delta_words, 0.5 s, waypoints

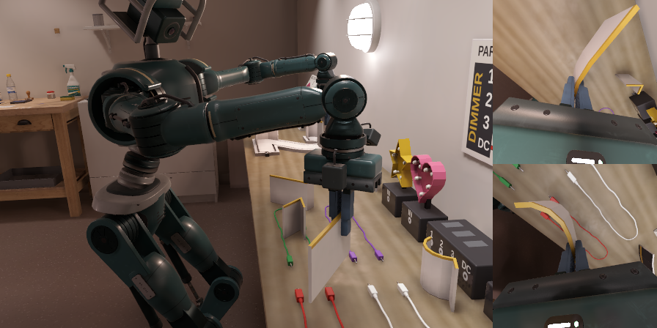R 139 297 622, 0 100 -1, 85 0 -53, 5. L 270 294 1485, -1 100 0, 69 1 -73, 5. Base. Camera 494, -1 28 96, 100 5 0

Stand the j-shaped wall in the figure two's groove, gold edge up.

R right 27 up 2 away 62 cw 48 open 2 L left 10 away 104 ccw 41 open 2 B500500500
